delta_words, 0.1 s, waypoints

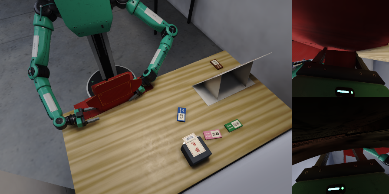R -354 953 515, 89 21 41, -42 0 91, 75. L -158 981 677, -76 54 -37, 45 2 -89, 84. Base. Camera 1777, -3 83 55, 100 3 0

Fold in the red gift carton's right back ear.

R right 30 away 30 ccw 2 open 1 L right 1 down 8 tipnear 1 tipright 1 B499500499
